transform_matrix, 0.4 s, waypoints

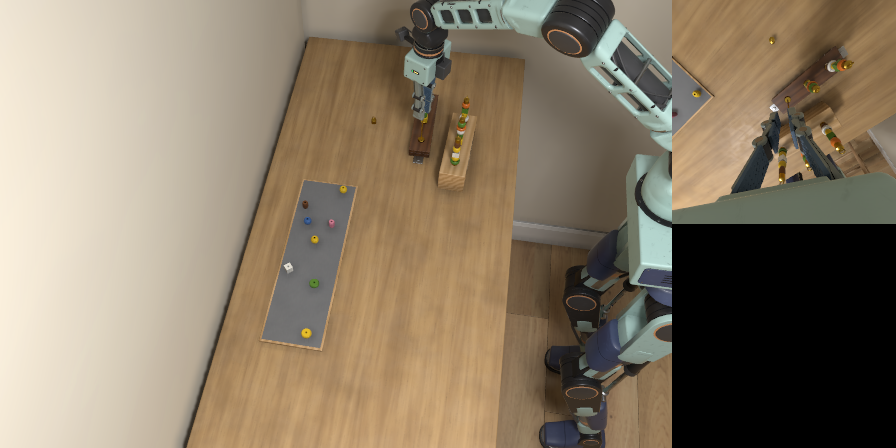R 550 -224 145, 1 0 -100, -43 -90 0, 16. Base. Camera 483 1000 1468, 13 -55 -83, -98 -18 -3
matrix: 0.904 -0.428 0.012 0.550 -0.428 -0.904 -0.003 -0.224 0.012 -0.003 -1.000 0.145; gripper: 0.016
base: 0.000 0.000 0.000

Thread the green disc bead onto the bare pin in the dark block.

matrix: 0.973 -0.206 0.100 0.612 -0.206 -0.979 -0.016 -0.080 0.102 -0.005 -0.995 0.129
